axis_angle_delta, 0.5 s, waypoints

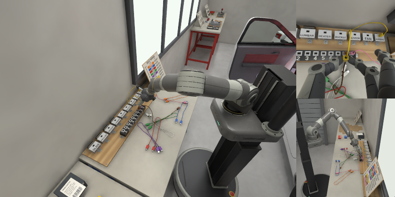R 625 -244 158, 40 -33 -86, -44 -89 13, 12, tips 0 -19 175, 30 94 176, 0 17 178, -30 95 176. Base. Camera 528 639 951, 4 -76 -65, -100 -4 -1

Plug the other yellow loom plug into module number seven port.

position: 4.6 1.2 -4.8; rotation: -0.45 -0.89 -0.06 12.8; gripper: 0.1; thumb: 0.0 1.3 -0.5; index: 0.0 -0.1 0.0; middle: 0.0 -2.0 -0.8; ring: 0.0 -0.1 0.0
base: 0.0 0.0 0.0
